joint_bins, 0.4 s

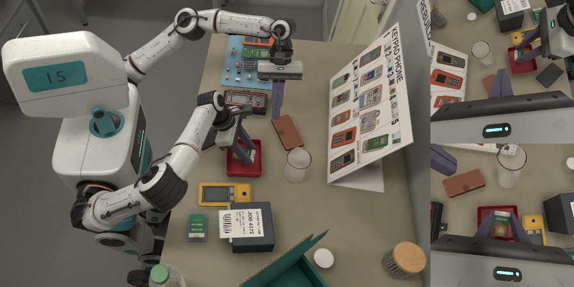R joints 134 6 -111 95 -75 76 94, 487 0 69, 46 -10 -89, -21 -98 0, 45. L joints 125 20 -119 49 -26 88 -67, 568 87 161, -2 -53 -85, -100 5 -1, 0. Torso joints 391. Base. Camera 418 -576 1053, -4 53 -85, 100 2 -3

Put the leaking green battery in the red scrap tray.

119 123 120 137 116 116 144 70 128 128 128 128 128 128 128 10 128 128 128 128
